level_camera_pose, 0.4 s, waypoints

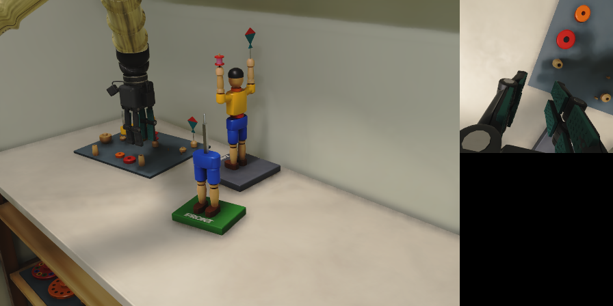R -257 479 1258, -1 100 -1, 54 1 84, 38. Base. Camera 598, -1 39 92, 100 3 0
R436620564499600499554501584038 B500500500

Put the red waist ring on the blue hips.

R421636584500600500555500584041
